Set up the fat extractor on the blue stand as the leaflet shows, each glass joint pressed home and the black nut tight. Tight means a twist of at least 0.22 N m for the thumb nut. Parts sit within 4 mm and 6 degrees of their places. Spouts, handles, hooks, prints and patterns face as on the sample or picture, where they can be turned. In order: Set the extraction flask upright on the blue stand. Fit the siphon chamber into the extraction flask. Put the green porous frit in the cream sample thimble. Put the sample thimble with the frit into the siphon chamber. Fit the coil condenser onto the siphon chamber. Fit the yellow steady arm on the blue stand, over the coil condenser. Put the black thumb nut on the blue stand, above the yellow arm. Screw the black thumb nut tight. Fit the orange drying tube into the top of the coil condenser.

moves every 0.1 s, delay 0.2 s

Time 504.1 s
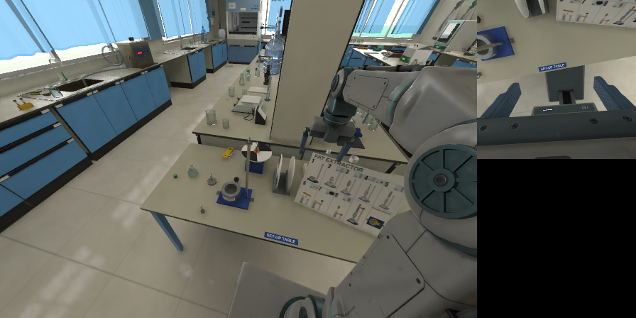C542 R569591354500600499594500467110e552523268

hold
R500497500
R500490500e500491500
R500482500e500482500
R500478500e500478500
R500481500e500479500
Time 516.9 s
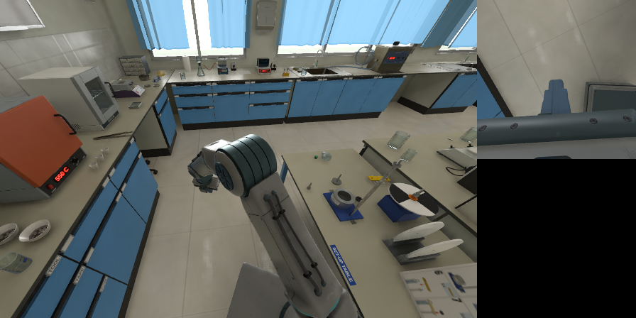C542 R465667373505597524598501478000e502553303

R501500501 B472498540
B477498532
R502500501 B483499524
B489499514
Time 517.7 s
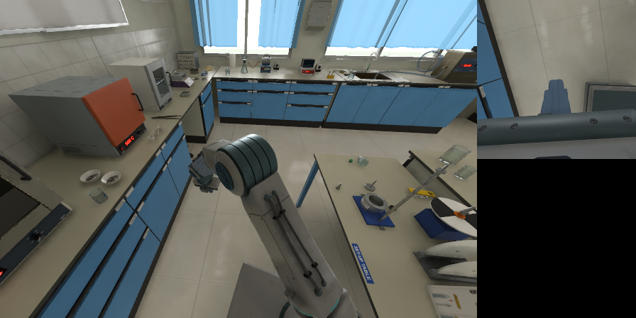C542 R466667374505597524598501478000e504553306

B522499505
B528499505
B534500507
R501500500 B540500507
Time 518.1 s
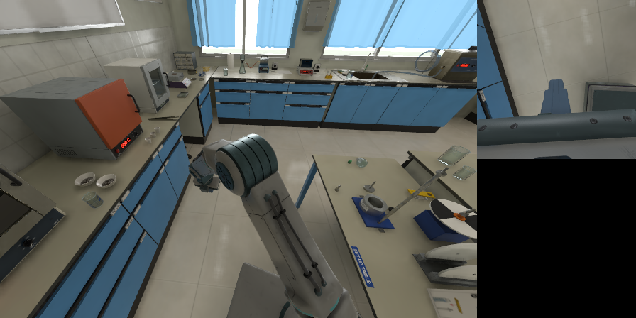C542 R466667373505597524598501478000e504553306

B546500506
B551500505
B556501505
B560501505
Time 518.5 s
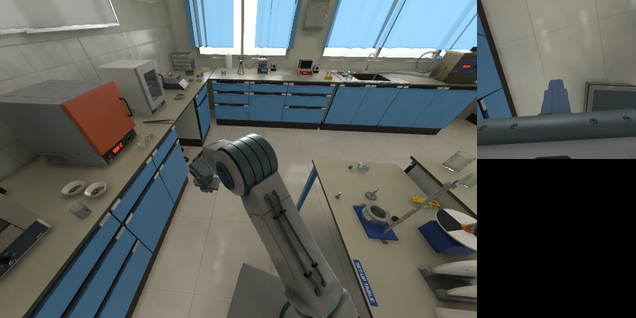C542 R466667373505597524598501478000e505553308

B564501503
B567501502
B569501501
B571501500
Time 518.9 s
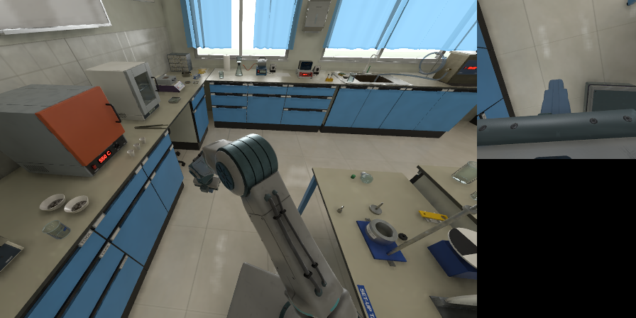C542 R466667373505597524598501478000e506553309

B573501499
B574501499
B574501498
B573501497
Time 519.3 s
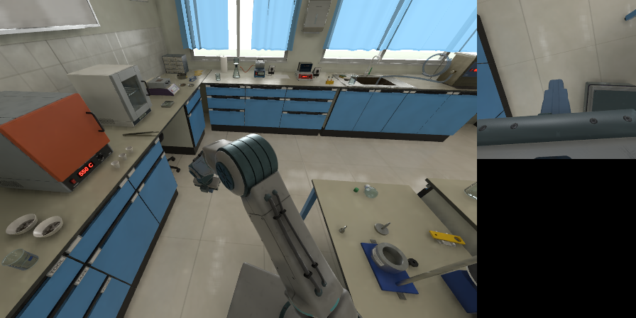C542 R466667373505597524598501478000e506553309

B572501497
B570501496
B568501496
B565500496
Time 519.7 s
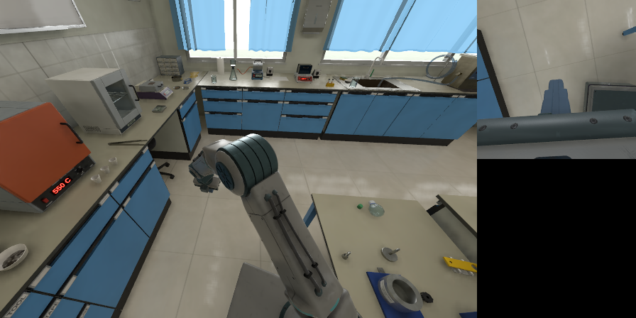C542 R466667373505597524598501478000e506553309

B561500496
B557500497
B553500498
B548500498
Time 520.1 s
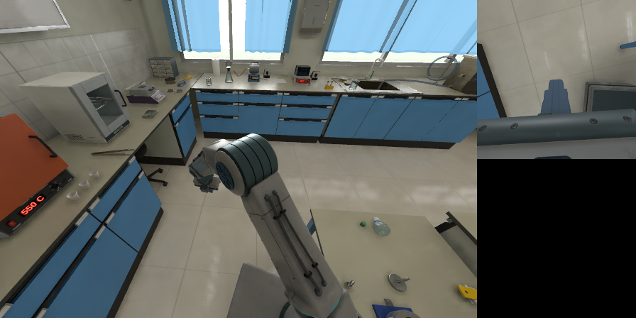C542 R466667373505597524598501478000e505553308

B542500499
B537500499
B531500499
B524500499
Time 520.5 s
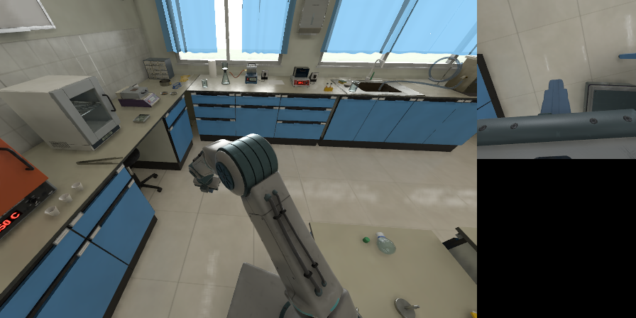C542 R466667373505597524598501478000e505553307

B517500500
B511500500
hold
hold
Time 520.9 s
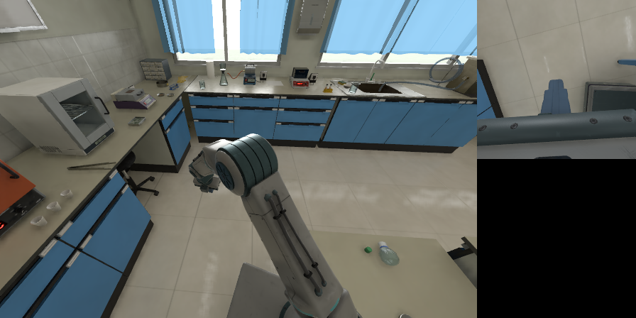C542 R466667373505597524598501478000e504553306

hold
hold
hold
R509499498500502500540
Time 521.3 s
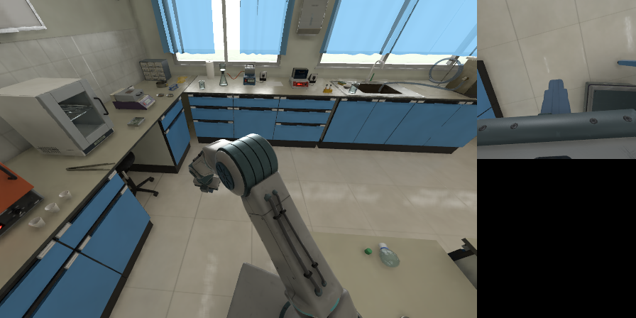C542 R466667373505597524598501478000e504553306

R519498496500505500540
R533497494501510500540
R545498491501514500527
R555500488501518500500
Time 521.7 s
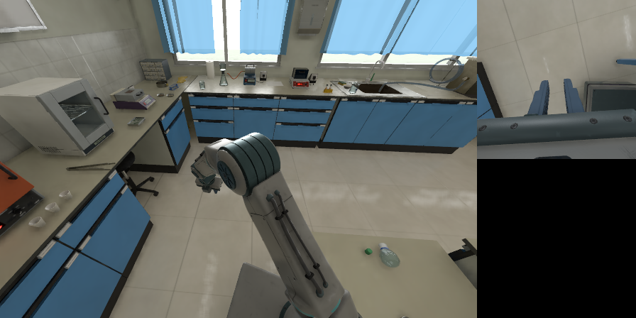C542 R471667372506597524596501473046e507550304

R561502488501521499500
R562502487501523499500
R562503486501524499500
R563503486501525499500
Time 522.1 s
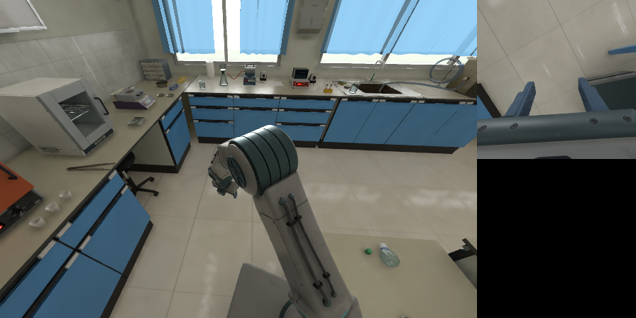C542 R499667367514596522583501444064e512544299

R563504486500527499500
R562505486500528498500
R562505485501529498500
R562505484501530498500
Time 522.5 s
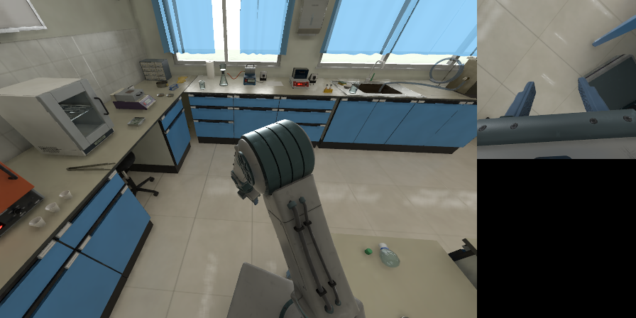C542 R526669361523596516554501416064e516541299

R562505484500530498500
R562506485499531498500
R561506484500531498500
R561506484500531498500
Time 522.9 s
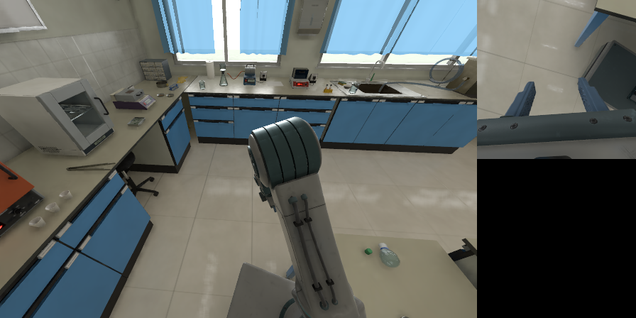C542 R549671355530595506518501402064e521542303

R561507483499532498500e522510521
R560508483499532498500e526513523
R559508484499532498500e528514523
R559507483499531498500e530516524
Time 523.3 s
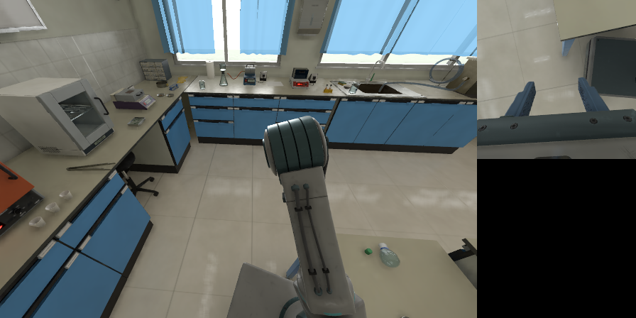C542 R578674347532594488465500406064e530547312

R559508483498531498500e533519524
R559509484498531498500e537521522
R559509484499530498500e540523520
R558509483499529499500
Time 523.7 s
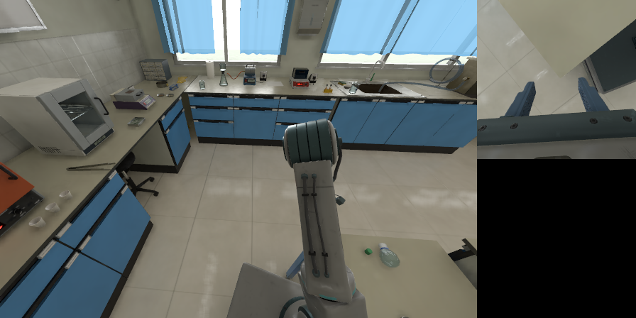C542 R601677341526593474430500429064e545555322

R557509483498529499500
R557510484498528499500
R557511485499527499500
R557511484499526500500
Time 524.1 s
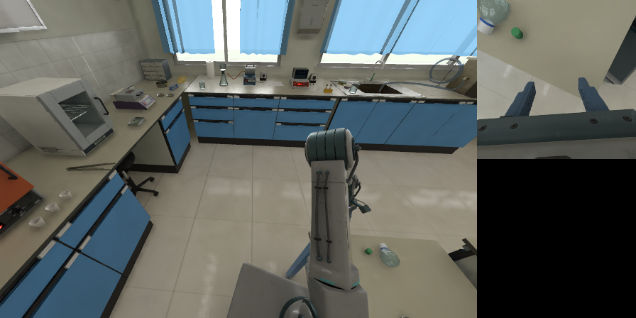C542 R629682333512592462404500471064e564566329

R557512484499524500500
R557512485499523500500
R556513485499521500500
R551513486499518500500
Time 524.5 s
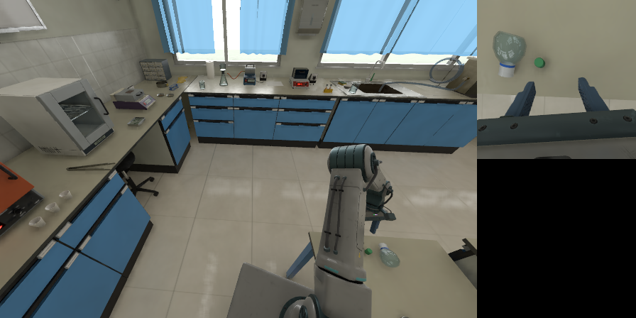C542 R650686328498591458400500503064e587582330

R544512488499515500500
R531510492500510499500
R519508495500506499500
R509504498
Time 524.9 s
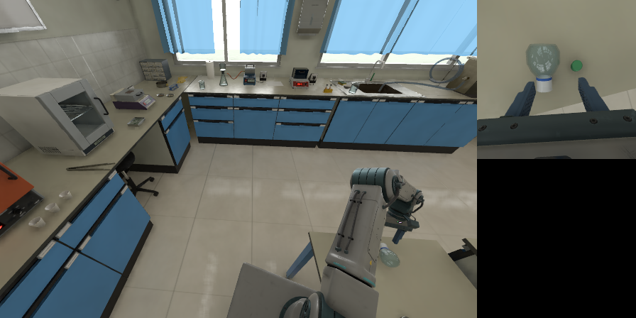C542 R670692322487590458404499529064e605597323

R503501499500501500500
hold
hold
hold
